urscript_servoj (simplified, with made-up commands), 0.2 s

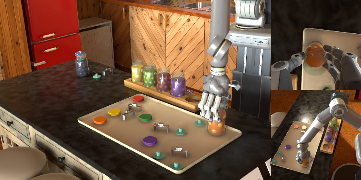R joints 3 46 15 102 -29 40 21, 605 85 92, 0 0 -100, 99 -15 0, 67, tips 0 -47 175, 30 31 177, 0 43 178, -30 31 177. Torso joints 922. Base. Camera 1980 683 816, -75 -55 -38, -57 82 -5
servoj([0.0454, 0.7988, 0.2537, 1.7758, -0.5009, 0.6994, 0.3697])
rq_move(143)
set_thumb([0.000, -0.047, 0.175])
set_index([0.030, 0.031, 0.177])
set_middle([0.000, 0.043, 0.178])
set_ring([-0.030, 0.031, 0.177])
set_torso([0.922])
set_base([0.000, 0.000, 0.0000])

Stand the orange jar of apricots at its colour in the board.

servoj([0.0529, 0.7745, 0.2607, 1.7831, -0.4977, 0.7206, 0.3553])
rq_move(168)
set_thumb([0.000, -0.008, 0.164])
set_index([0.030, 0.014, 0.173])
set_middle([0.000, 0.013, 0.171])
set_ring([-0.030, 0.015, 0.173])
set_base([0.000, 0.000, -0.0001])
